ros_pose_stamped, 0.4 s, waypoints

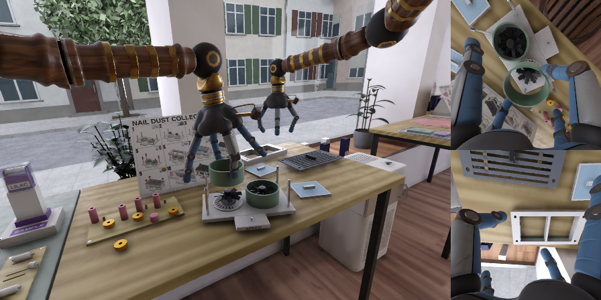R 779 -516 134, 0 0 -100, 68 73 0, 111, tips 0 -65 179, 146 0 158, 0 66 179, -146 0 158. L 507 -63 146, -2 -13 -99, -98 18 -1, 95, tips 0 57 179, 123 0 175, 0 -58 179, -117 0 177. Base. Camera 8 219 378, 83 -47 -31, -51 -86 -6
right_pose: {position: {x: 0.7792, y: -0.5163, z: 0.1338}, orientation: {x: -0.368, y: -0.930, z: -0.001, w: 0.000}}
right_gripper: {position: 0.1114}
right_thumb: {thumb_x: 0.0000, thumb_y: -0.0655, thumb_z: 0.1788}
right_index: {index_x: 0.1459, index_y: 0.0000, index_z: 0.1576}
right_middle: {middle_x: 0.0000, middle_y: 0.0655, middle_z: 0.1787}
right_ring: {ring_x: -0.1458, ring_y: -0.0001, ring_z: 0.1575}
left_pose: {position: {x: 0.5073, y: -0.0627, z: 0.1459}, orientation: {x: 0.640, y: -0.766, z: 0.045, w: 0.049}}
left_gripper: {position: 0.0954}
left_thumb: {thumb_x: 0.0000, thumb_y: 0.0571, thumb_z: 0.1788}
left_index: {index_x: 0.1229, index_y: -0.0002, index_z: 0.1748}
left_middle: {middle_x: -0.0005, middle_y: -0.0580, middle_z: 0.1787}
left_ring: {ring_x: -0.1172, ring_y: 0.0000, ring_z: 0.1768}
base: {forward: 0.0000, left: 0.0000, turn_left: 0.000}

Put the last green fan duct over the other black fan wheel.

right_pose: {position: {x: 0.7792, y: -0.5160, z: 0.1340}, orientation: {x: -0.368, y: -0.930, z: -0.001, w: 0.000}}
right_gripper: {position: 0.1124}
right_thumb: {thumb_x: 0.0000, thumb_y: -0.0654, thumb_z: 0.1788}
right_index: {index_x: 0.1464, index_y: 0.0000, index_z: 0.1570}
right_middle: {middle_x: 0.0000, middle_y: 0.0661, middle_z: 0.1787}
right_ring: {ring_x: -0.1461, ring_y: -0.0001, ring_z: 0.1575}
left_pose: {position: {x: 0.5075, y: -0.0627, z: 0.1382}, orientation: {x: 0.636, y: -0.768, z: 0.047, w: 0.053}}
left_gripper: {position: 0.0810}
left_thumb: {thumb_x: 0.0000, thumb_y: 0.0464, thumb_z: 0.1765}
left_index: {index_x: 0.1294, index_y: -0.0002, index_z: 0.1701}
left_middle: {middle_x: -0.0002, middle_y: -0.0422, middle_z: 0.1754}
left_ring: {ring_x: -0.1169, ring_y: 0.0000, ring_z: 0.1770}
base: {forward: 0.0001, left: 0.0000, turn_left: 0.000}
